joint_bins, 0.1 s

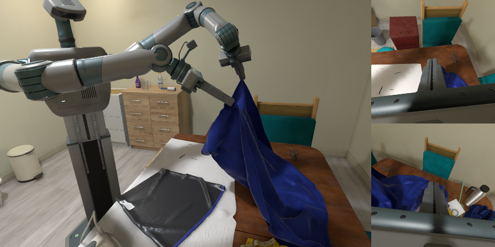R joints 92 -17 -82 63 -115 44 27, 662 438 1258, 39 74 -54, 88 -47 0, 2. L joints -14 124 1 104 87 -100 -29, 403 717 1277, -32 63 -71, 75 63 22, 2. Torso joints 827. Camera 1193 14 1446, -83 41 -36, 46 89 -4

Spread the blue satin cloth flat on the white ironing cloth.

128 128 128 127 129 128 127 0 128 128 128 128 129 128 128 1 135
